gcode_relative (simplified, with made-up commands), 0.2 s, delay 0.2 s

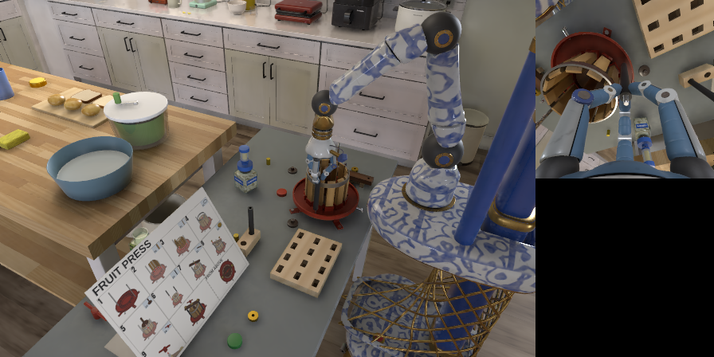R 386 128 973, -1 3 -100, 82 58 1, 10, tips 0 -13 146, 14 7 146, -10 6 146. Base. Camera 73 1051 1703, 38 -70 -61, -89 -47 -1

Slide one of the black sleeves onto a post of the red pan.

G91 G1 X0.0 Y0.0 Z0.0 A0.0 B0.0 C0.0 S0.0
